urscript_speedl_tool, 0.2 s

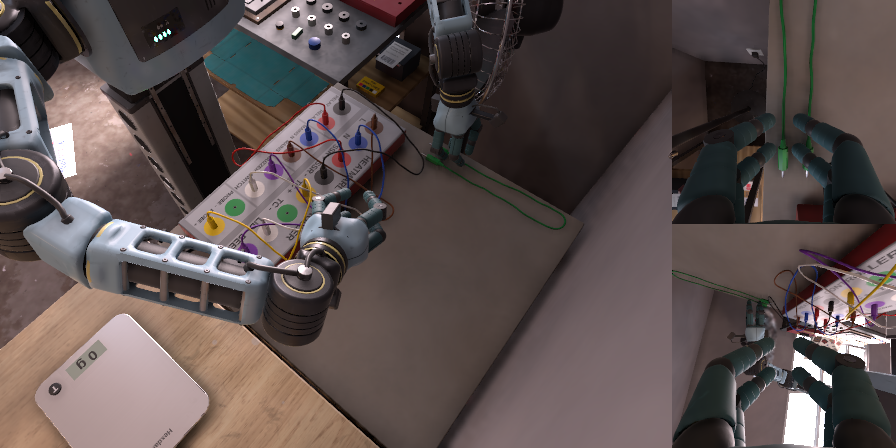R 7 556 338, 29 50 81, -96 15 25, 18, tips 19 -17 131, 19 17 131, -19 17 131, -19 -17 131. L 212 726 568, 16 98 -13, -61 0 -80, 17, tips 19 17 131, 19 -17 131, -19 -17 131, -19 17 131. Base. Camera 751, -3 87 49, 100 4 0

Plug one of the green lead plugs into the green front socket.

speedl(in_tool([0.000, 0.000, 0.000, 0.00, 0.00, 0.00]), a=5) # right
rq_move(214) # right
set_thumb([0.000, 0.000, 0.000]) # right
set_index([0.000, 0.000, 0.000]) # right
set_middle([0.000, 0.000, 0.000]) # right
set_ring([0.000, 0.000, 0.000]) # right
speedl(in_tool([-0.041, 0.000, 0.011, 0.00, 0.00, 0.00]), a=5) # left
rq_move(214) # left
set_thumb([0.000, 0.000, 0.000]) # left
set_index([0.000, 0.000, 0.000]) # left
set_middle([0.000, 0.000, 0.000]) # left
set_ring([0.000, 0.000, 0.000]) # left
set_base([0.000, 0.000, 0.00])
